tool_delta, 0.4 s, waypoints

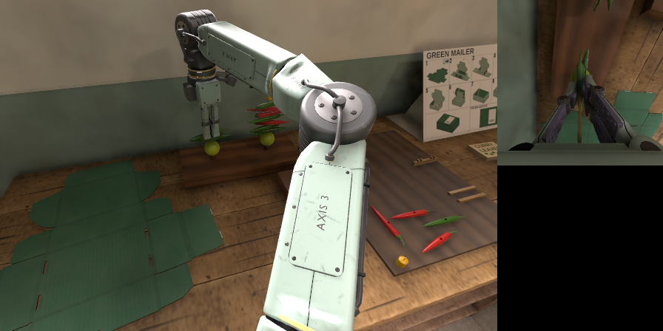R -108 360 574, 0 100 0, 47 0 -88, 12. Base. Camera 1357, 0 65 76, 100 0 0

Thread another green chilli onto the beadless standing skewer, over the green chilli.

R500500502499500500515 B500500500
